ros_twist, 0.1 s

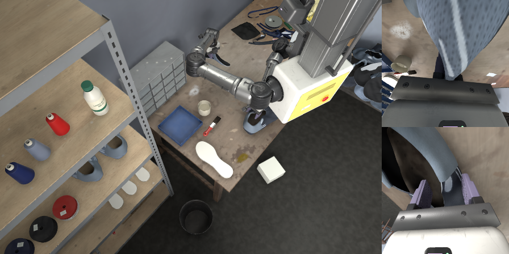R 168 106 267, -5 17 -98, 97 26 0, 61. L 601 170 416, 0 0 -100, 7 -100 0, 6. Base. Camera -492 818 1788, 44 -18 -88, -46 -89 -4

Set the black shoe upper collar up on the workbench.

right_twist: {linear: {x: -0.002, y: -0.001, z: 0.004}, angular: {x: 0.00, y: 0.00, z: 0.00}}
right_gripper: {position: 0.021}
left_twist: {linear: {x: 0.000, y: 0.000, z: 0.000}, angular: {x: 0.00, y: 0.00, z: 0.00}}
left_gripper: {position: 0.005}
cmd_vel: {linear: {x: 0.000, y: 0.000}, angular: {z: 0.00}}
